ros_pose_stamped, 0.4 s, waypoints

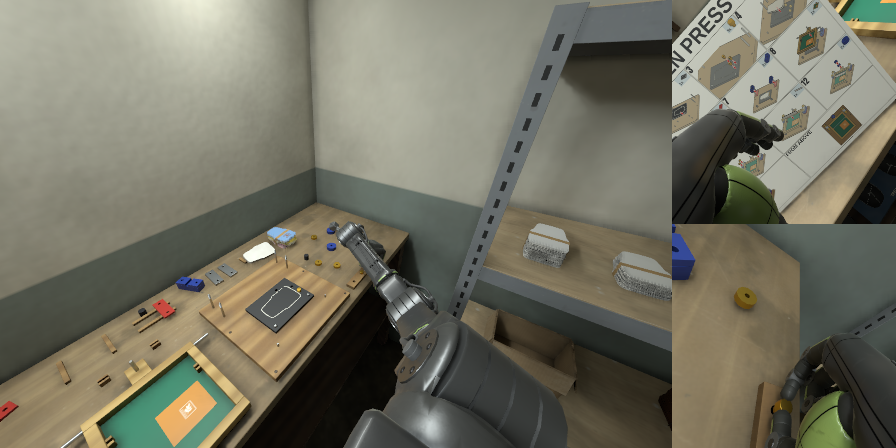R 380 -709 818, -2 -6 -100, -25 -97 6, 2, tips 18 34 106, 19 58 108, 6 43 66, -10 40 59, -21 40 53. L 331 357 969, -1 -1 -100, -91 42 0, 96, tips 15 12 123, 21 -106 124, 4 -106 125, -13 -107 122, -28 -104 102. Base. Head -54 31. Camera 73 -74 1418, 50 -69 -52, -81 -58 0
right_pose: {position: {x: 0.3797, y: -0.7094, z: 0.8183}, orientation: {x: 0.992, y: -0.126, z: -0.006, w: 0.032}}
right_gripper: {position: 0.0020}
right_thumb: {thumb_x: 0.0176, thumb_y: 0.0338, thumb_z: 0.1060}
right_index: {index_x: 0.0189, index_y: 0.0581, index_z: 0.1078}
right_middle: {middle_x: 0.0062, middle_y: 0.0434, middle_z: 0.0657}
right_ring: {ring_x: -0.0097, ring_y: 0.0399, ring_z: 0.0590}
right_little: {little_x: -0.0213, little_y: 0.0400, little_z: 0.0533}
left_pose: {position: {x: 0.3310, y: 0.3565, z: 0.9692}, orientation: {x: 0.539, y: -0.843, z: 0.001, w: 0.004}}
left_gripper: {position: 0.0960}
left_thumb: {thumb_x: 0.0150, thumb_y: 0.0120, thumb_z: 0.1231}
left_index: {index_x: 0.0211, index_y: -0.1056, index_z: 0.1242}
left_middle: {middle_x: 0.0040, middle_y: -0.1062, middle_z: 0.1253}
left_ring: {ring_x: -0.0126, ring_y: -0.1069, ring_z: 0.1215}
left_little: {little_x: -0.0282, little_y: -0.1044, little_z: 0.1022}
base: {forward: 0.0000, left: 0.0000, turn_left: 0.000}
head: {pan: -0.949, tilt: 0.549}

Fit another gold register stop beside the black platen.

right_pose: {position: {x: 0.4157, y: -0.6474, z: 0.8546}, orientation: {x: 0.999, y: -0.023, z: -0.002, w: 0.033}}
right_gripper: {position: 0.0000}
right_thumb: {thumb_x: 0.0187, thumb_y: 0.0382, thumb_z: 0.1035}
right_index: {index_x: 0.0197, index_y: 0.0524, index_z: 0.1050}
right_middle: {middle_x: 0.0062, middle_y: 0.0445, middle_z: 0.0630}
right_ring: {ring_x: -0.0097, ring_y: 0.0409, ring_z: 0.0573}
right_little: {little_x: -0.0213, little_y: 0.0410, little_z: 0.0517}
left_pose: {position: {x: 0.3308, y: 0.3565, z: 0.9693}, orientation: {x: 0.539, y: -0.843, z: 0.001, w: 0.004}}
base: {forward: 0.0000, left: -0.0001, turn_left: 0.000}
